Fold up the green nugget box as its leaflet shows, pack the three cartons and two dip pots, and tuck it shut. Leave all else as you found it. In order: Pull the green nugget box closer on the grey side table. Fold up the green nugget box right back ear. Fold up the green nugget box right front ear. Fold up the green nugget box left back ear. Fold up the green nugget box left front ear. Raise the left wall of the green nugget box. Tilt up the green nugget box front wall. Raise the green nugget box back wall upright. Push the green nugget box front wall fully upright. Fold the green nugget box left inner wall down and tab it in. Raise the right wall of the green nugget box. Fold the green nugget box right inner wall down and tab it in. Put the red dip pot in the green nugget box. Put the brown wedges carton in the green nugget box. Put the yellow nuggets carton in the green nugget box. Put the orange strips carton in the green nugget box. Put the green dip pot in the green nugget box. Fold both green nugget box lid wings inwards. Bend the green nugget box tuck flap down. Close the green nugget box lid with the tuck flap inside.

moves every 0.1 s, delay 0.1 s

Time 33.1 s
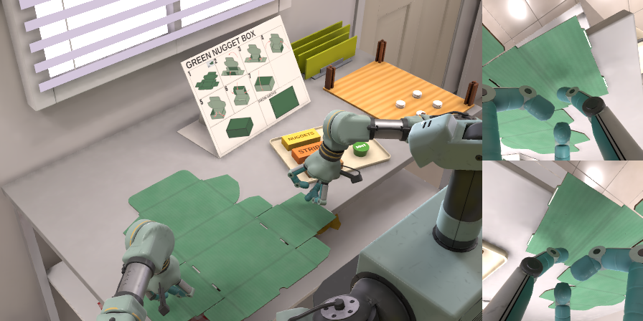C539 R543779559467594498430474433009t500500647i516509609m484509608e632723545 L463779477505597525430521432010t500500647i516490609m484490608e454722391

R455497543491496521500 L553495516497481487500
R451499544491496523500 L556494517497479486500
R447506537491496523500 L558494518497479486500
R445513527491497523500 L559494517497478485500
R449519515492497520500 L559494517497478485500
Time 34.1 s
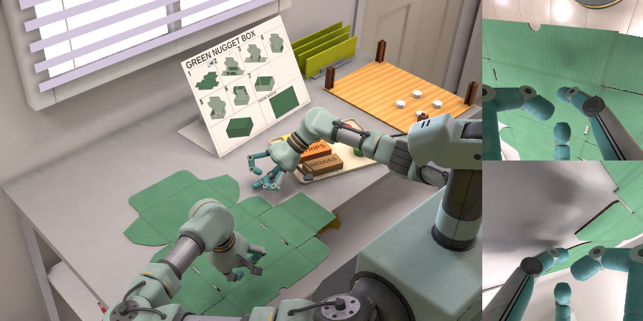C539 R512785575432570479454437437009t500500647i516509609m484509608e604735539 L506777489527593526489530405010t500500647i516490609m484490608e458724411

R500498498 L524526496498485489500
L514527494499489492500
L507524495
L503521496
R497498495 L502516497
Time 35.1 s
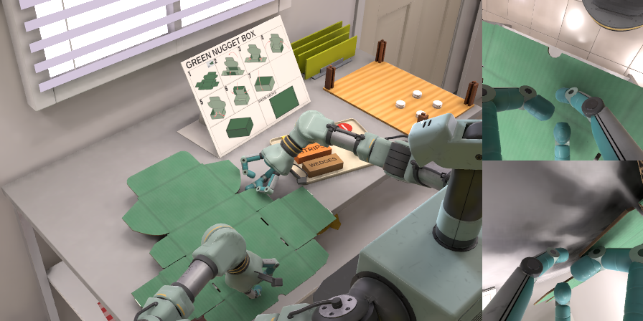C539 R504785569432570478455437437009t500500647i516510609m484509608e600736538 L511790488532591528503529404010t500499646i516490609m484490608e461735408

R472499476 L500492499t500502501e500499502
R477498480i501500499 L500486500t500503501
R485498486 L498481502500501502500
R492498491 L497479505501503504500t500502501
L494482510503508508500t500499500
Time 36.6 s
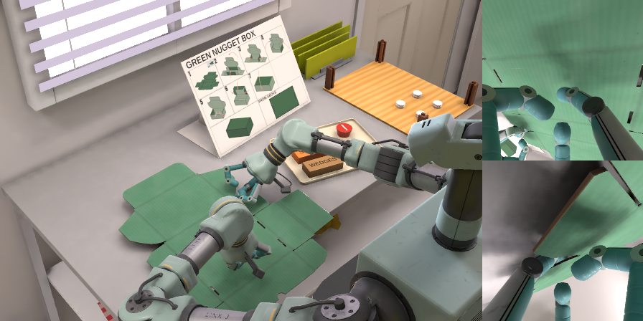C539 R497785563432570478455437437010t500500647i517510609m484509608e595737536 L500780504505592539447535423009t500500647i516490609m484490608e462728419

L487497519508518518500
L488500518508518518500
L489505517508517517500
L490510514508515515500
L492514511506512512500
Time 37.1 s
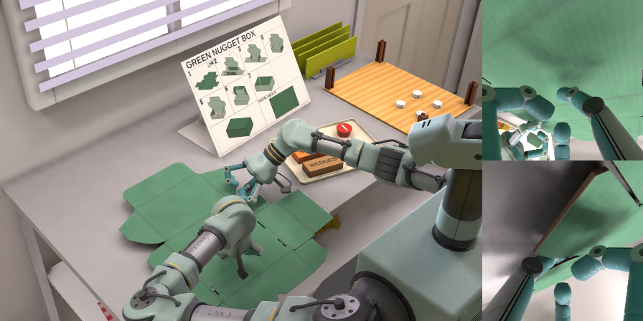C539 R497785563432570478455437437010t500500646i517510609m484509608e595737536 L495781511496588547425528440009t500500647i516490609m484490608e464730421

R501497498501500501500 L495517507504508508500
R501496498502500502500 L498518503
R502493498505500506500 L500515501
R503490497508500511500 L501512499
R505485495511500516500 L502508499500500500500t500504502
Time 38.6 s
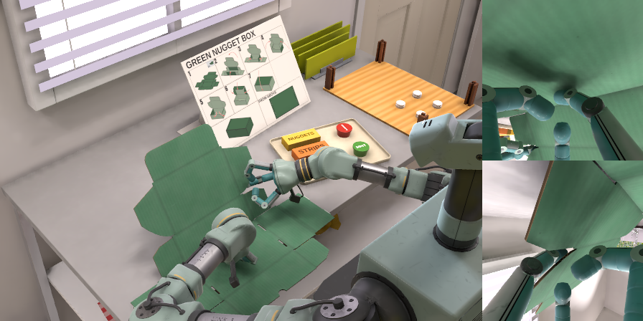C539 R505769554404527502487461409010t500500647i517510609m484509608e627754529 L494787513492585552419525447012t500496644i516490609m484490608e466735420

R518489478519500517500 Lt500513507
R517492478518500516500 Lt500514508
R515495481515500514500 Lt500515508
R509498489509500508500
R501499497501500501500t500504498 Lt500516508
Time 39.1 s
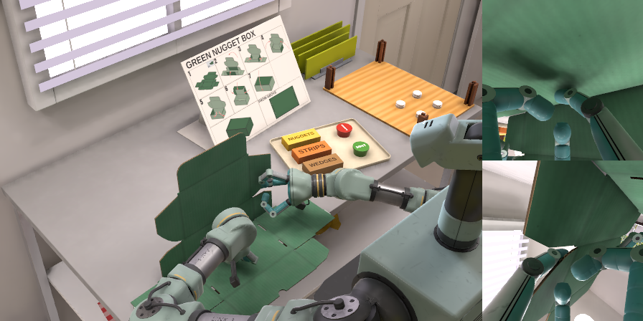C539 R511766547401509506492478403011t500502646i517510609m484509608e636762521 L494786513493585552419525447011t500497645i516490609m484490608e466735420

R493501506493500494500t500503498
R487502513487500489500t500502498 Lt500517508
R484505517483500485500t500501499
R483507519482500483500 Lt500517508
R484510519481500483500t500500501 Lt500518508
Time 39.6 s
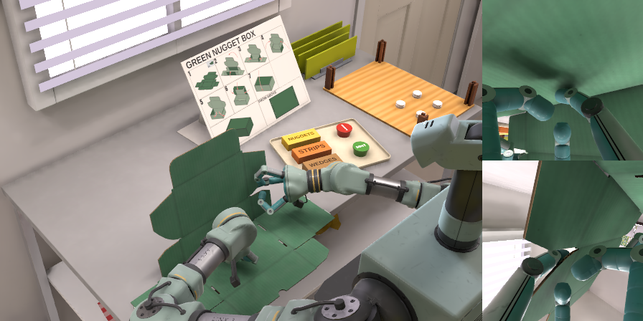C539 R506768553403525503488463408011t500503645i517510609m484509608e630756527 L494786513493585552419526447011t500498645i516490609m484490608e466735420

R484512518481500483500
R485514517481500483500t500499500 Lt500519509
R486515516482500482500
R487516515482500482500 Lt500520509
R489518514483501481500
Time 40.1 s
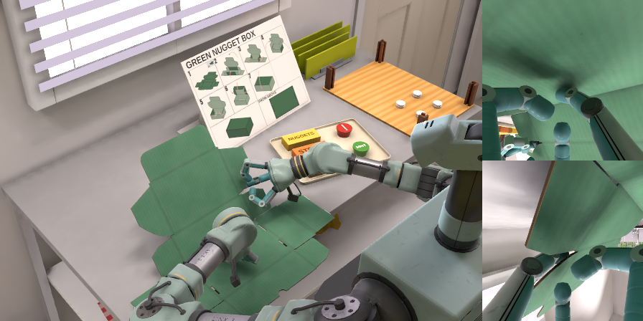C539 R501774558410544495478446419010t500501646i517510609m484509608e618748534 L494786513493585552419526447010t500498646i516490609m484490608e466735420

R494519515485501482500 Lt500520508
R502517517488501484500t500500501
R517513522492501489500t500499501 Lt500521508
R531509527
R541506529498500497500
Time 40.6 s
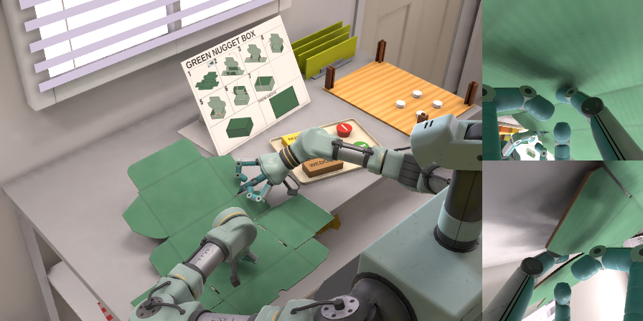C539 R503781566420559488467439428010t500500647i517510609m484509608e611742537 L494786513493585552419526447010t500499646i516490609m484490608e466735420

R543504527 Lt500521509
R531502518
R518500510
Lt500521508
hold
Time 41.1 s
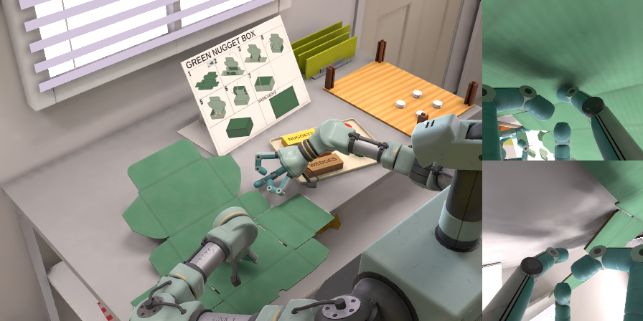C539 R515782573420559487466439429010t500500647i517510609m484509608e617741538 L494786513493585552419526447009t500500646i516490609m484490608e466735420

hold
Lt500520508
R499499499
hold
R501499500
R506500502 Lt500519508
R508500504
hold
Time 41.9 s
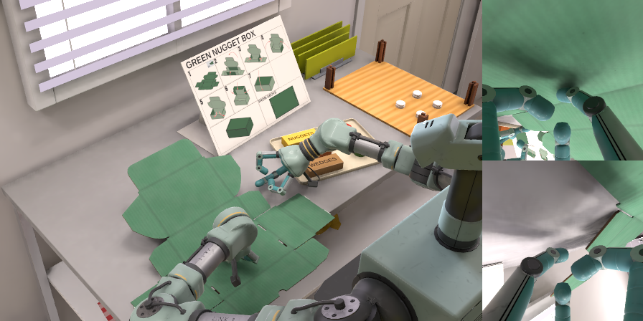C539 R516782574421559487466439429010t500500647i517510609m484509608e618741538 L494786513493585552419526447009t500500646i516490609m484490608e466735420

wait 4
Lt500518508
R499499499
hold
R498499499
hold
hold
hold
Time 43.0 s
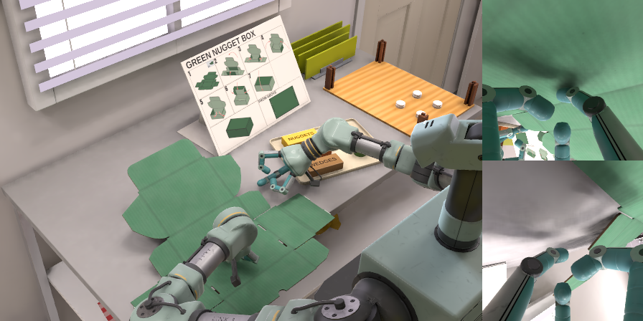C539 R516782574421559487466439429010t500500647i517510609m484509608e618741538 L494786513493585552419526447009t500500646i516490609m484490608e466735420

R502498497502501498500
R504497494505502495500
R505498490509504490500e514488507
R503500487513504487500e512484509
R498503485513505487500 Lt500517508
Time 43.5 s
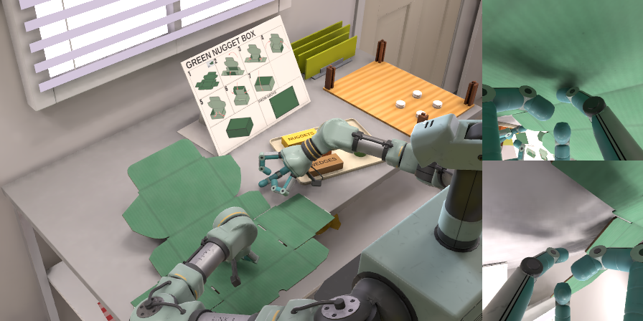C539 R518783572427568496458450425010t500500647i517510609m484509608e622738540 L494786513493585552419526447009t500500646i516490609m484490608e466735420

R493505484512504488500
R486504483508503492500
R483501482
R485497480502501498500
R490492478 Lt500518509
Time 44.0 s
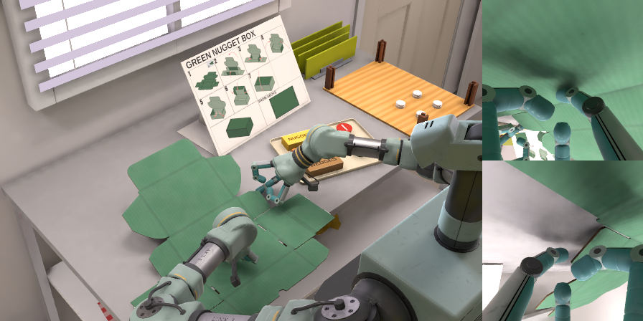C539 R513784566433574505451461422010t500500647i517510609m484509608e620736541 L494786513493585552419526447010t500499646i516490609m484490608e466735420

R501486477
R511481476 Lt500519509
R515480472
R514482468 Lt500520508
R507485463
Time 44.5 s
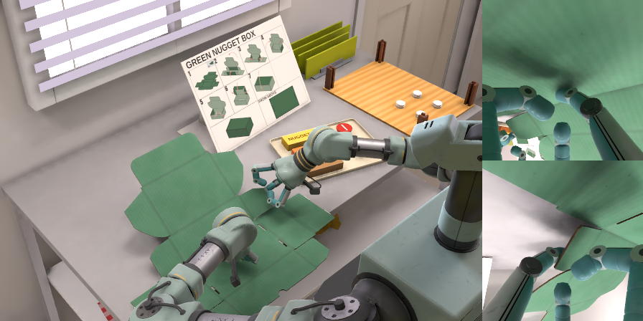C539 R516778557433574505451461422011t500499647i517510609m484509608e625735541 L494786513493585552419526447010t500498647i516490609m484490608e466735420

R499488460t500502499 Lt500521508
R490491461 Lt500521508
R482495463t500503499
R475501468
R470507473
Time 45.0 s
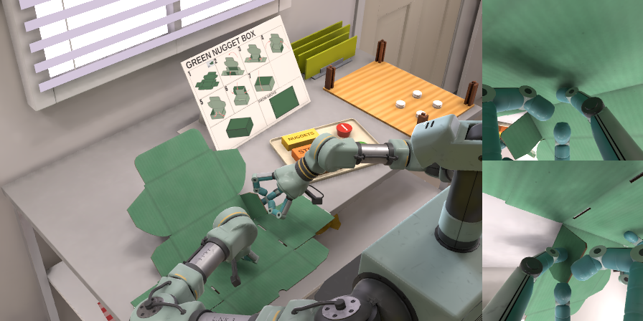C539 R512775542433574505451461422010t500500647i517510609m484509608e622736541 L494786513493585552419526447010t500499646i516490609m484490608e466735420

R470513479t500502498
R472517486
R477517492
R482516496
R489511498t500500501
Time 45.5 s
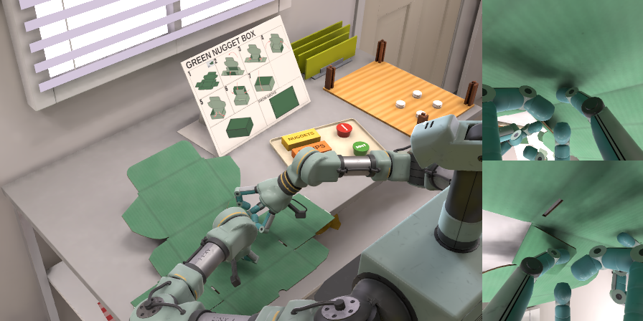C539 R503781537433574505451461422011t500502645i517510609m484509608e612740538 L494786513493585552419526447010t500499646i516490609m484490608e466735420

Rt500499501
R499498498
R504490497 Lt500521508
R512476495499500499500t500498501
R522464494497500497500
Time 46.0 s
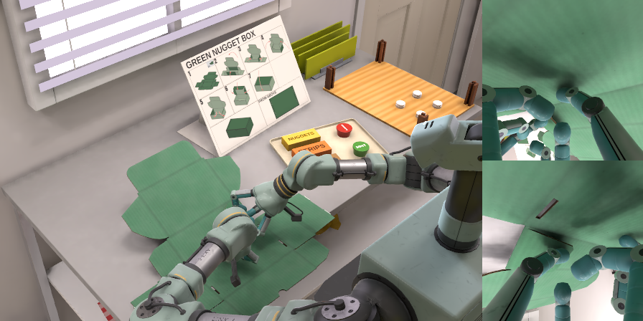C539 R503779536434575504451461422010t500500646i517510609m484509608e612740538 L494786513493585552419526447010t500499646i516490609m484490608e466735420

R535458496494500494500
R546460499492500492500
R557471503491500492500
R563482505492499493500
R567494504492499493500 Lt500520508
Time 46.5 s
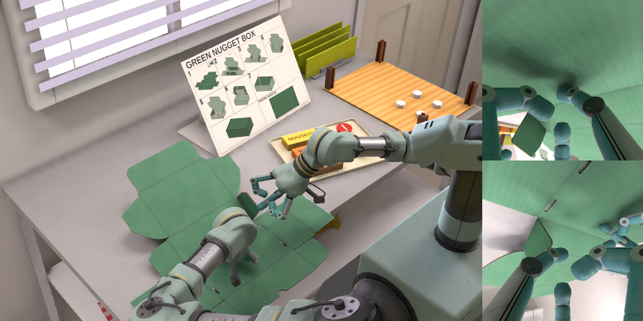C539 R520767536440580498447458426010t500500647i517510609m484509608e625729544 L494786513493585552419526447010t500500646i516490609m484490608e466735420

R566503501493499494500
R564515494493500494500
R562525487493500494500
R559533482493500493500 Lt500519508
R556538479493500493500
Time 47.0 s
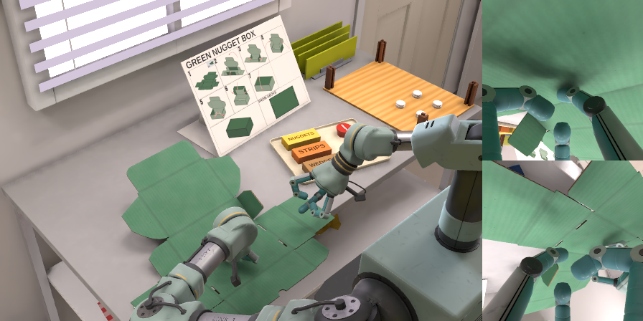C539 R548775533447584489444456430010t500500647i517510609m484509608e647725542 L494786513493585552419526447009t500500646i516490609m484490608e466735420

R545542478494500494500
R532545477494500494500 Lt500518508
R511539475495499495500
R495529475
R484512477498500498500
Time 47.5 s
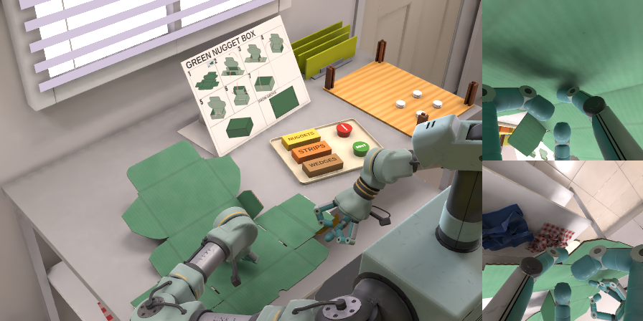C539 R557789525452586483441455433010t500500647i517510609m484509608e654729538 L494786513493585552419526447009t500500646i516490609m484490608e466735420

R482497479
R485482485 Lt500518508
R487471489t500501500
R487466489 Lt500518508
R484466486t500502499
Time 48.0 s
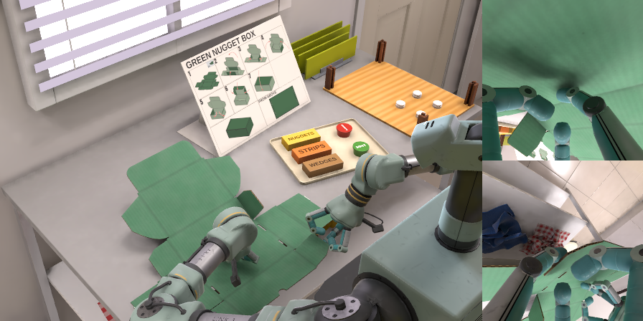C539 R551782518453587483440455434011t500498648i517510609m484509608e648730540 L494786513493585552419526447009t500500646i516490609m484490608e466735420

R480471481 Lt500517508
R476478477t500503498
R474488473
R473497471t500503498
R474506471
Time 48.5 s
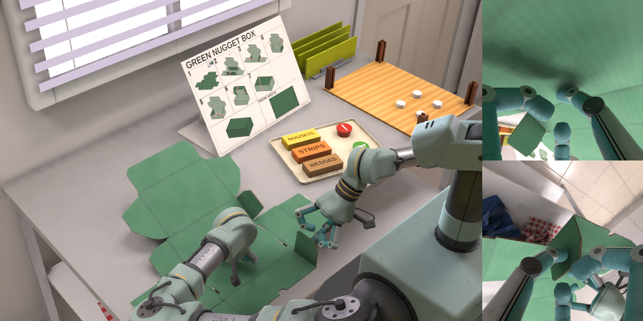C539 R542777509453587483440455434010t500500647i517510609m484509608e637730542 L494786513493585552419526447010t500499646i516490609m484490608e466735420

R475513473
R479518478t500502499
R483521483
R487520489
R490518493
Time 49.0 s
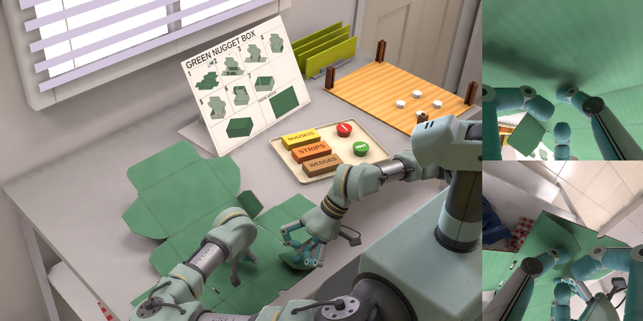C539 R535783503453587483440455434011t500502645i517510609m484509608e626737540 L494786513493585552419526447010t500499646i516490609m484490608e466735420

R494514495t500500501
Rt500499501
R498500499
R498491500t500497502e497498501 Lt500519508
R498476501t500496502e494488506
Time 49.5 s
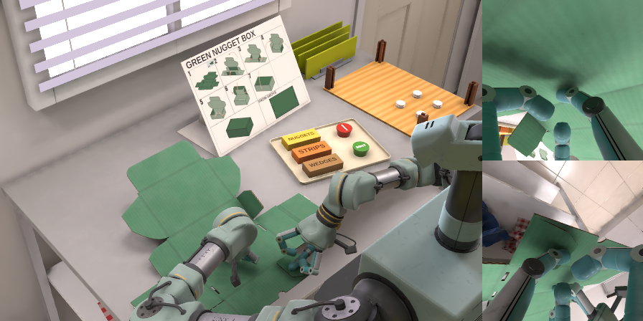C539 R533785502453587483440454434011t500502646i517510609m484509608e625739539 L494786513493585552419526447010t500499646i516490609m484490608e466735420

R497461502e492479510
R497453502t500497501
R497454501
R498466500t500501500
hold
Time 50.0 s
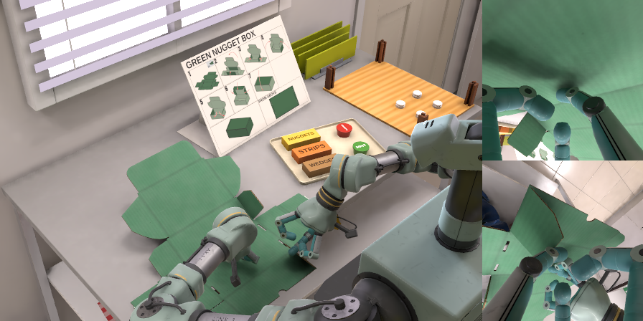C539 R532770502453587483441455434010t500499647i517510609m484509608e622730543 L494786513493585552419526447010t500499646i516490609m484490608e466735420

R499491499t500501499
hold
hold
hold
hold
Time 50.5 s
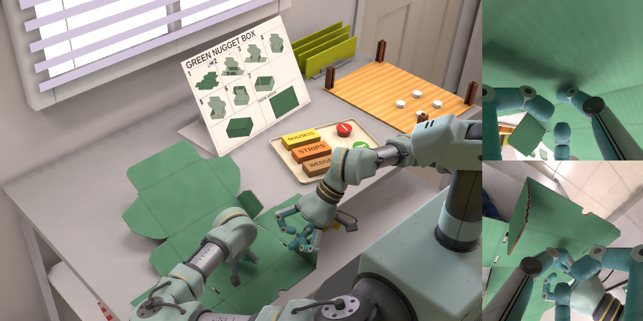C539 R532768502453587483440455434010t500500646i517510609m484509608e621729544 L494786513493585552419526447010t500499646i516490609m484490608e466735420

hold
R493500504499502498500
R485501510498505495500
R471503518495509491500
R460506525493513488500
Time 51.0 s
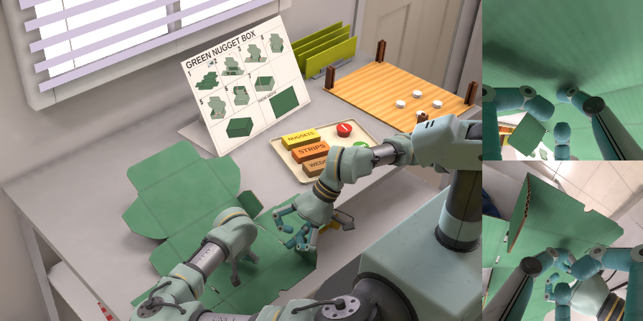C539 R527769506457589483434456439010t500500646i517510609m484509608e617727544 L494786513493585552419526447010t500500646i516490609m484490608e466735420

R453510529492515486500
R452514531491517485500
R457523529492517485500 Lt500518509
R463531527492517485500
R472535520493514488500 L499507498
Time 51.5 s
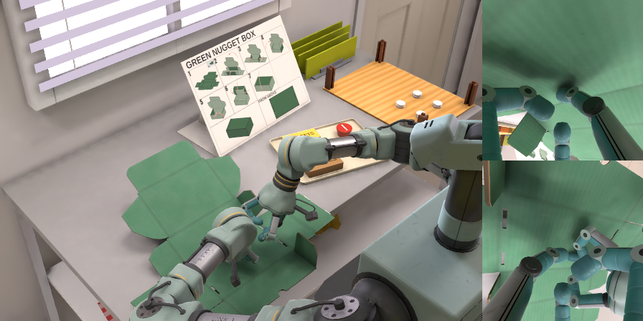C539 R512776516470593480417464458010t500500646i517510609m484509608e598725542 L494786513493585552419526447010t500498646i516490609m484490608e466735420

R480534515495510491500 L499504498
R489529509497506495500 L497497497t500520508
R495522504 L493488494499500500500t500521508
R499514501 L482479486500500500500t500521508
L470474476502501499500
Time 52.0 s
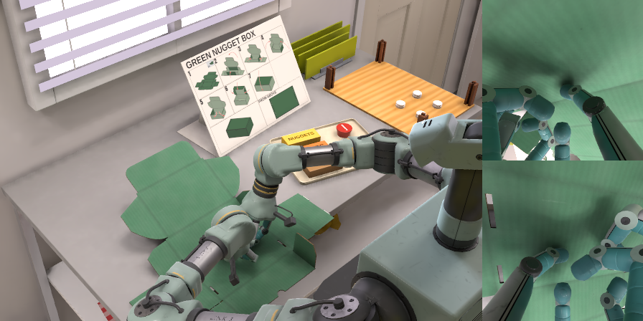C539 R507787521476594478411469468012t500503644i517510609m484509608e591729538 L491783511493585552419526447021t500517654i516490609m484490608e464733419

L458471467504501498500t500509502
L450471463505502498500t500488496
L445475464505502498500t500483494
Rt500495504 L441481469505503498500t500484494
L437490478505503498500t500491495
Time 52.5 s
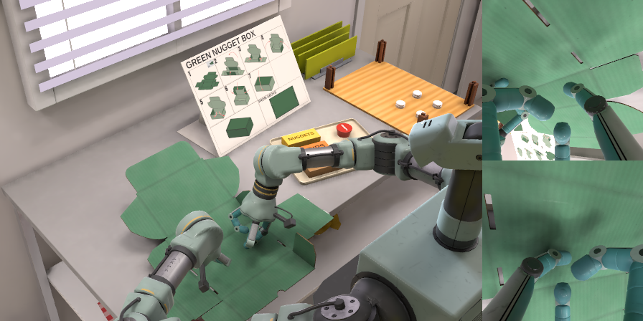C539 R506787520475594478411469468013t500504644i517510609m484509608e591729538 L471773499497582557418531451012t500504649i516490609m484490608e456725399

Rt500494505 L434499488506503497500t500495497
Rt500491505 L432507496506502498500
Rt500490506 L434513502506502498500
L445522509506502498500
Rt500489506 L459529515505502499500
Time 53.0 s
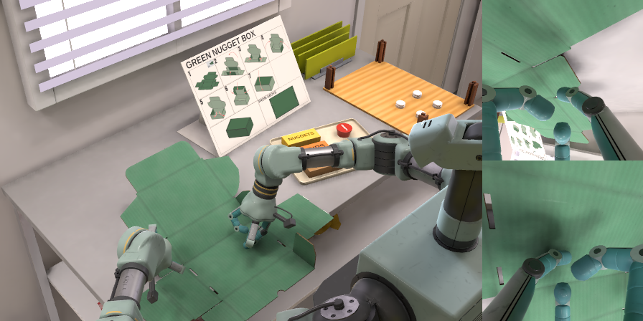C539 R506787520475594478411469468012t500504645i517510609m484509608e591729538 L448776498502578562418537456009t500500647i516490609m484490608e455725391

Rt500488506 L481528518504502499500
L499521519503501500500
Rt500487507 L513512518
Rt500487507 L520503517
Rt500486507 L522494509
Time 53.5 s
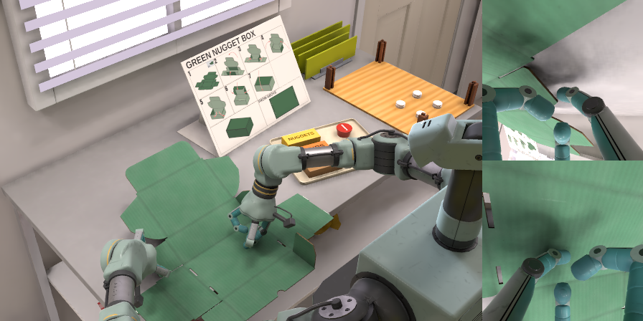C539 R506787520475594478411469468012t500503645i517510609m484509608e591729538 L447785506503576565418540459009t500500647i516490609m484490608e457730398

L522487499
Rt500485507 L523481489
L526479484
Rt500484507 L531480484
L535482488
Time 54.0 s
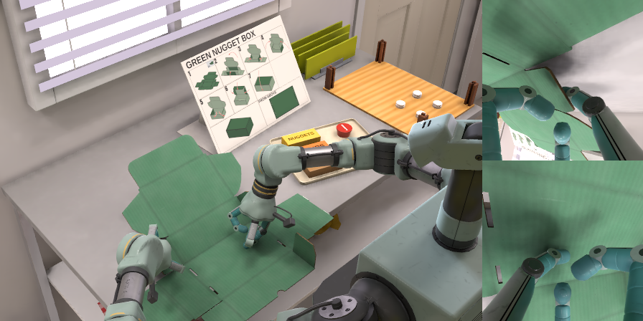C539 R506786520475594478411469468011t500502646i517510609m484509608e591729538 L455779502503575566418539458010t500501648i516490609m484490608e456728393

Rt500484507 L539485496t500498499
Rt500484508 L541489504t500497498
L540494513
Rt500483508 L537499520
L531506526
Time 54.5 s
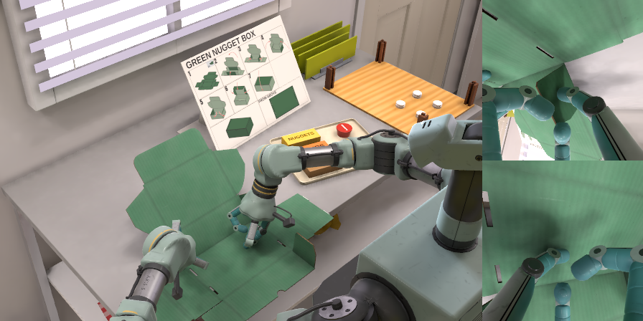C539 R506786520475594478411469468011t500502646i517510609m484509608e591729538 L469775504503576565418539459010t500500647i516490609m484490608e457729396

L525511528t500498499
L518516526
Rt500482507 L513517522
L507516517
L504513512
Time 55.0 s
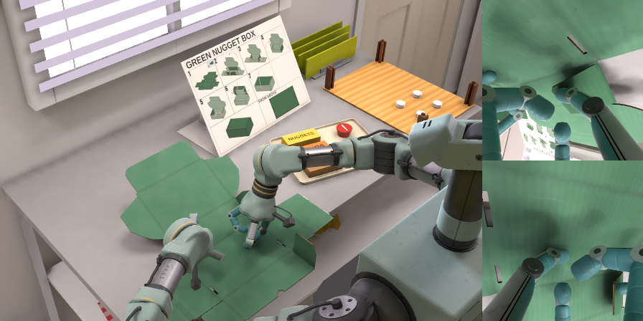C539 R506786520475594478411468468010t500501646i517510609m484509608e591729538 L476781514503576565418539459010t500498646i516490609m484490608e460734406

Rt500482508
L502501502t500501501
Rt500482508 L504489496
L505478490499500499500
Rt500481508 L504465479497500497500t500501501
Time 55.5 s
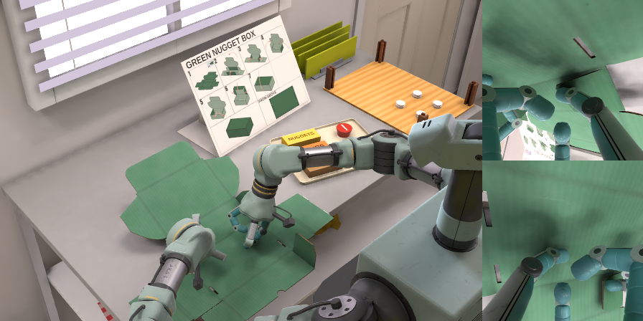C539 R506786520475594478411468468010t500501646i517510609m484509608e591729538 L477781514503576565418539459010t500499646i516490609m484490608e461734406

L501457468495500495500
L497460456493500494500t500501500
L494468446492500493500
L491480438492500493500
L490490433493500493500
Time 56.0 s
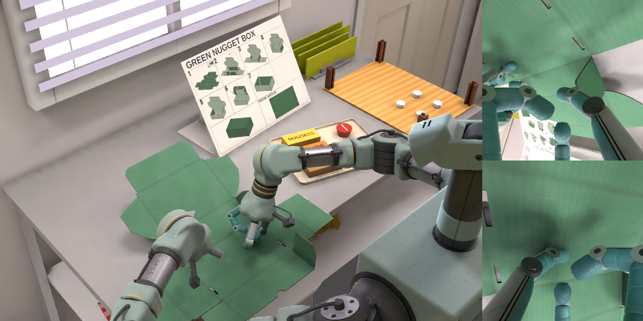C539 R506786520475594478411468468010t500501646i517510609m484509608e591729538 L476767497509580559421542455009t500500647i516490609m484490608e454722394

L494502432493501494500
L500513434494501494500
L508524436493501494500
L513532438493500494500
L516537442493500494500
